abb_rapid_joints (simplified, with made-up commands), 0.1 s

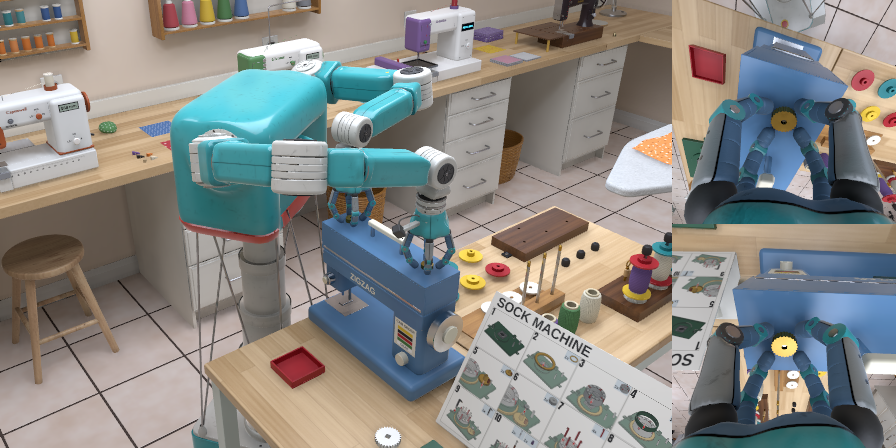R joints 100 58 -96 96 -73 75 130, 486 -227 297, 1 0 -100, -23 97 0, 32, tips 0 -23 123, 24 0 124, 0 23 123, -23 0 123. L joints 100 10 -73 99 -84 87 -133, 278 -88 296, 0 0 -100, -46 89 0, 33, tips 0 23 123, 23 0 123, 0 -23 123, -23 0 123. Torso joints 503. Base. Camera 702 -1425 1058, -29 83 -49, 95 33 0
T_ROB_R: MoveAbsJ [100.3,58.0,-96.1,96.3,-73.2,75.1,130.5], v10, fine, tool0;
T_ROB_R: g_MoveTo 32.5;
T_ROB_R: Set_thumb [0.0,-22.7,123.3];
T_ROB_R: Set_index [23.6,0.0,123.5];
T_ROB_R: Set_middle [0.0,23.1,123.4];
T_ROB_R: Set_ring [-23.0,0.0,123.0];
T_ROB_L: MoveAbsJ [100.4,10.1,-73.2,99.3,-83.5,87.3,-133.5], v10, fine, tool0;
T_ROB_L: g_MoveTo 32.6;
T_ROB_L: Set_thumb [0.0,22.7,122.8];
T_ROB_L: Set_index [23.1,0.0,123.2];
T_ROB_L: Set_middle [0.0,-23.3,122.9];
T_ROB_L: Set_ring [-23.3,0.0,122.7];
Set_torso [502.6];
Set_base [0.0,0.0,0.0];

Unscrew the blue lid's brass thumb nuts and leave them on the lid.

T_ROB_R: MoveAbsJ [100.5,58.0,-96.5,96.4,-73.0,74.9,136.5], v20, fine, tool0;
T_ROB_R: Set_thumb [0.0,-22.1,123.3];
T_ROB_R: Set_index [23.7,0.0,123.5];
T_ROB_R: Set_middle [0.0,23.0,123.5];
T_ROB_R: Set_ring [-23.1,0.0,122.9];
T_ROB_L: MoveAbsJ [100.4,9.8,-73.2,99.2,-83.9,87.6,-139.2], v20, fine, tool0;
T_ROB_L: g_MoveTo 32.8;
T_ROB_L: Set_thumb [0.0,22.6,122.6];
T_ROB_L: Set_index [23.3,0.0,122.5];
T_ROB_L: Set_middle [0.0,-23.4,123.4];
T_ROB_L: Set_ring [-23.5,0.0,122.6];
Set_base [0.1,0.0,0.0];
